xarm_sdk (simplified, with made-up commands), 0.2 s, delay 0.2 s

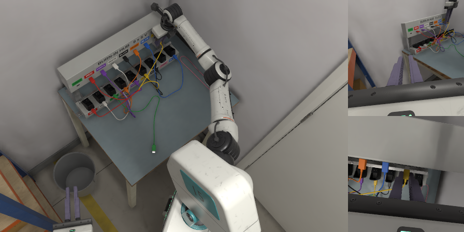R 448 -717 949, 19 -11 -98, -48 -87 0, 16. L 497 43 965, 51 -85 -17, -86 -51 -3, 16. Base. Camera 185 185 2254, 5 -40 -91, -93 -35 10
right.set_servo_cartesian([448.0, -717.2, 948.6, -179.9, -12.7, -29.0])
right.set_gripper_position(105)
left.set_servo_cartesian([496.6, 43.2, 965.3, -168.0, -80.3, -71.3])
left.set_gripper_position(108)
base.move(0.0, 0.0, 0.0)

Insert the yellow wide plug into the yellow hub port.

right.set_servo_cartesian([460.0, -724.2, 948.2, -180.0, -13.6, -29.0])
right.set_gripper_position(1)
left.set_servo_cartesian([496.8, 43.2, 965.2, -168.1, -80.3, -71.2])
